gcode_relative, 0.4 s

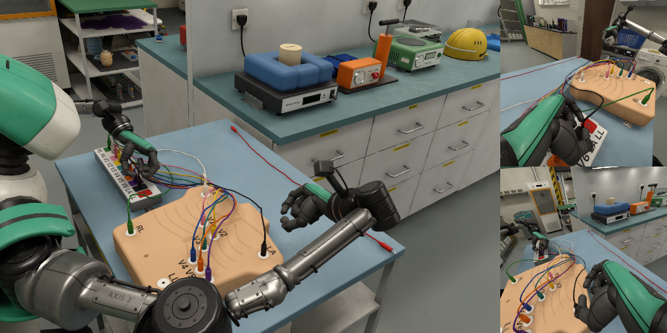R 530 -323 1000, -52 45 -73, 65 76 0, 5, tips 18 33 106, 18 61 108, 6 44 74, -10 40 66, -21 39 59. L 392 86 905, -39 -56 -73, -82 58 -1, 5, tips 18 -33 107, 18 -61 108, 7 -44 72, -10 -40 65, -21 -38 58. Base. Camera 94 -792 1523, 51 68 -53, 82 -57 5

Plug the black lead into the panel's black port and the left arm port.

T1 G91 G1 X0.0 Y0.0 Z0.0 A0.0 B0.0 C0.0 S4.7
T2 G91 G1 X11.0 Y-33.7 Z10.1 A0.0 B0.0 C0.0 S6.1
T2 M100 (thumb) -0.3 -1.3 -0.3
T2 M100 (middle) 0.0 1.2 1.6
T2 M100 (ring) 0.2 0.5 0.9
